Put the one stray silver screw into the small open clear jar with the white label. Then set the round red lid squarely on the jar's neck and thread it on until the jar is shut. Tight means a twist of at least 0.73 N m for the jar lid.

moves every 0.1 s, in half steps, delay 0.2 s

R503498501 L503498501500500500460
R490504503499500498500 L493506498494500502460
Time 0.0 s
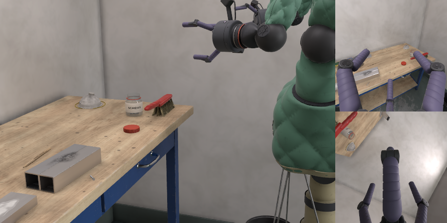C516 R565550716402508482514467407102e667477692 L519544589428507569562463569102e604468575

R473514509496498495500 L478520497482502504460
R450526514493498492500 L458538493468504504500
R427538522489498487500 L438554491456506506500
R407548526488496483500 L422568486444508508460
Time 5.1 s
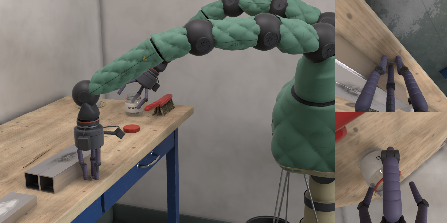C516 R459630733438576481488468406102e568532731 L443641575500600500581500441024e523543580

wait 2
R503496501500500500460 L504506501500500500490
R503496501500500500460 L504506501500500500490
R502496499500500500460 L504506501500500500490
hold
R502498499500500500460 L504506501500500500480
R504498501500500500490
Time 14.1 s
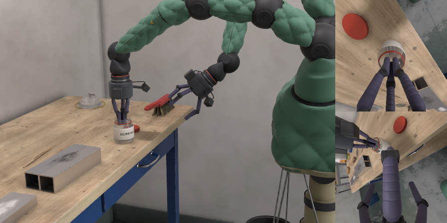C516 R505615654423564499531538587102e583499685 L459626653500600500581500441008e527523616

L504496501500500500510
L503496501500500500506
hold
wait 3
L504484501
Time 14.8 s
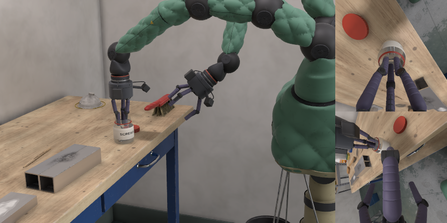C516 R505615654423564499531538587102e583499685 L459626653500600500581500441014e527523616

L504464501
L506442511
L507424527
L510430558
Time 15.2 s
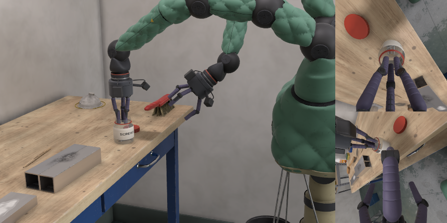C516 R505615654423564499531538587102e583499685 L460622653500600500581500441014e528520616

L517454591
L522490613
L523522617
L520542599
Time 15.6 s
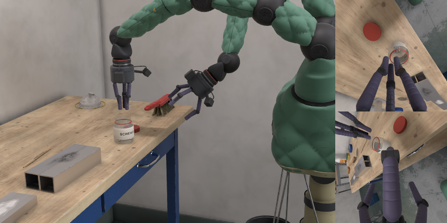C516 R505615654423564499531538587102e583499685 L462614666500600500581500441014e530518623

L515558573
L512562549
L507560529
L505544515
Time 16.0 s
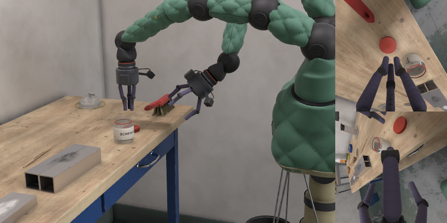C516 R505615654423564499531538587102e583499685 L464623680500600500581499441014e530527633

hold
L503508501
hold
hold
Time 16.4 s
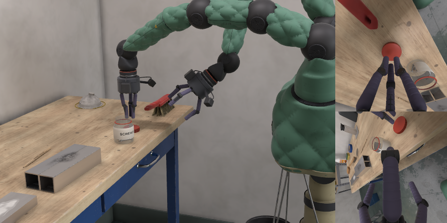C516 R505615654423564499531538587102e583499685 L464629682500600500581500441014e529532635

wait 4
L504496499
hold
hold
hold
L504498499500500500540
L504500501500498500540
L504504501500484500540
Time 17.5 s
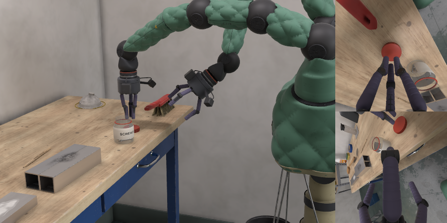C516 R505615654423564499531538587102e583499685 L464629682500600500581500441014e529532635

L503508501500466500540
L502516499500444500540
L504524499500426500527
L504530499500412500500
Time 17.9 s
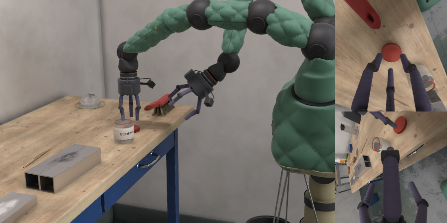C516 R505615654423564499531538587102e583499685 L464631682500600500589500455054e529533635

L504532499500408500500
L504530499498414501500
L504528499498428501500
L502522499501450502500
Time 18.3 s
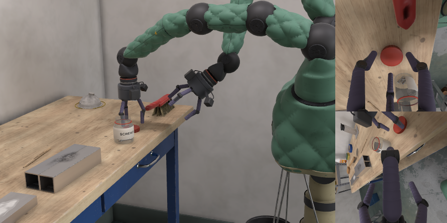C516 R505615654423564499531538587102e583499685 L464637682501600500600499503074e529537636

L502520499501472502500
hold
hold
hold
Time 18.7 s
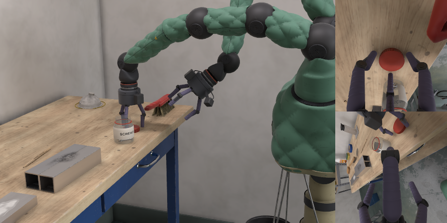C516 R505615654423564499531538587102e583499685 L464641681500600500597500526075e529540636

hold
L504498501500500500460
L504498501500500500460
L504496501500500500460
L502496499
L502496499500500500460
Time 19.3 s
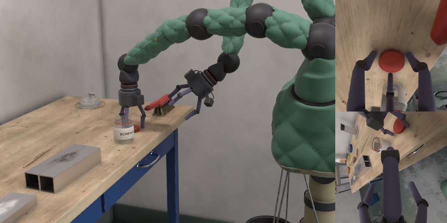C516 R505615654423564499531538587102e583499685 L464641682500600500597500526074e529541636

L502496499500500500490
L502494499500500500490
L504478499500500500490
L503458497
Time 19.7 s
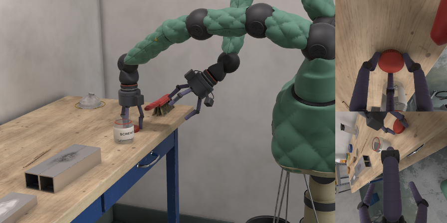C516 R505615654423564499531538587102e583499685 L464641681500600500597500526059e529541636

L502432493500496500500
L503412489500494500500
L500390479500490500500
L498378467500486500500
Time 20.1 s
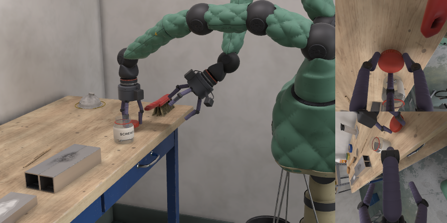C516 R505615654423564499531538587102e583499685 L464632681500600500596500527059e529534634

L494384443500482500500
L491400421499480498500
L487436403499482498500
L486468397499484498500
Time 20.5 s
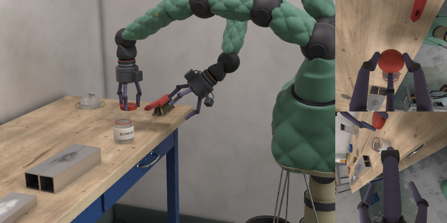C516 R505615654423564499531538587102e583499685 L463614672500600500593500536059e531520627

L489500407500486500500
L490516423498488501500
L496528449498490501500
L500532473
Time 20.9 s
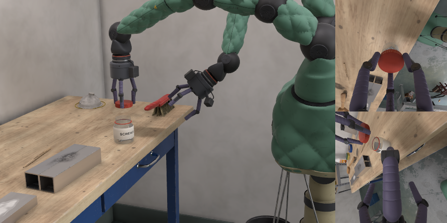C516 R505615654423564499531538587102e583499685 L460611657500600501590500544059e531516617

L501524489500496500500
hold
hold
hold
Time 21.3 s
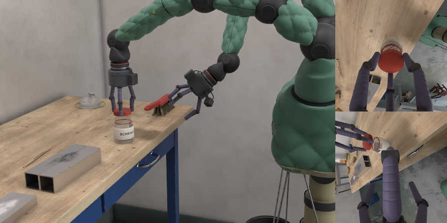C516 R505615654423564499531538587102e583499685 L460616653500600500588500547059e530518616

hold
L505502503
L506508504
L506510504
L505508503
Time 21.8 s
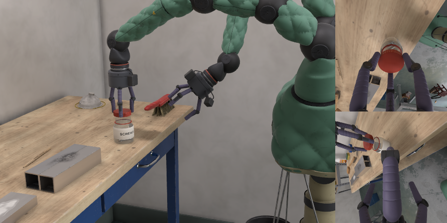C516 R505615654423564499531538587102e583499685 L460617653501600500588499547059e530518616

L504506501
L504504501
L503506501
L503506501
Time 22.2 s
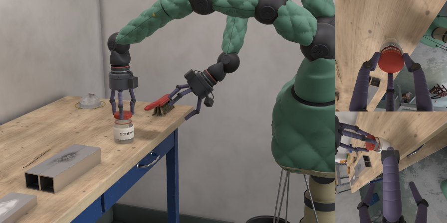C516 R505615654423564499531538587102e583499685 L460619653500600500588499547059e530519616

L503508501
L503508501
L504508501
L504508501
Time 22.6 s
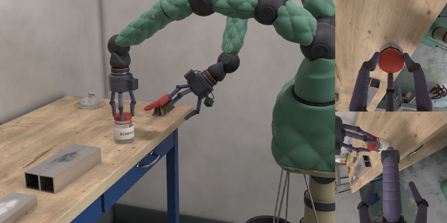C516 R505615654423564499531538587102e583499685 L460621653500600500588499547059e529520616

Le492506502
hold
hold
hold
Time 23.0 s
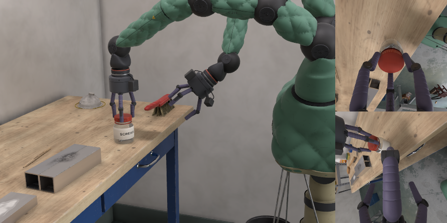C516 R506615654423564499531538587102e583499685 L460621653500600500588500547059e529520616

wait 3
L504506501500502500500
L504510501500512500500
L504514501500526500500
L504514501500550500500
